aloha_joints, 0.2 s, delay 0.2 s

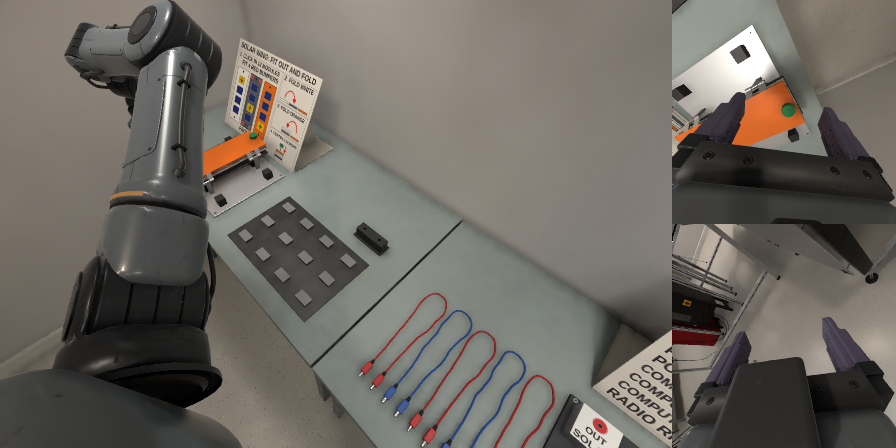R joints -55 56 -92 135 -72 -93 13, -416 -257 949, -78 -20 -59, 15 86 -49, 94. L joints -40 117 -110 70 71 28 -156, -30 814 942, 0 1 -100, -97 24 0, 94. Torso joints 335. Base. Head 72 52. Camera 184 72 1462, 20 59 -78, 95 -32 0
[-0.694, 2.048, -1.919, 1.226, 1.243, 0.488, -2.715, 1.00, -0.956, 0.977, -1.605, 2.362, -1.259, -1.628, 0.219, 1.00, 0.335, 0.000, 0.000, 0.000, 1.248, 0.902]

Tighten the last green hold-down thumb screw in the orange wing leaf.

[-0.745, 2.282, -1.917, 1.620, 1.201, 0.487, -2.663, 1.00, -0.955, 0.977, -1.606, 2.362, -1.259, -1.628, 0.220, 1.00, 0.335, 0.000, 0.000, 0.000, 1.247, 0.902]
